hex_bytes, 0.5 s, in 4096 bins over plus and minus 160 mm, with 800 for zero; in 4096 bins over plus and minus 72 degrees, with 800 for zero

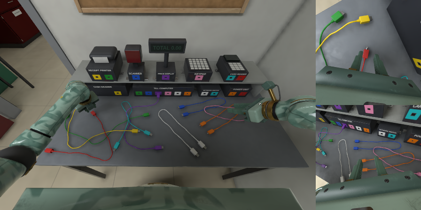R 333 433 308, -36 73 58, 85 -1 53, 35. L -387 569 405, -24 94 24, 69 -1 72, 33. Base. Head 0 53. Camera 628, 0 80 60, 100 0 0

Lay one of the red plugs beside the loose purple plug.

800800800800800800AF478C7CC9488028097E1B35800800800800800
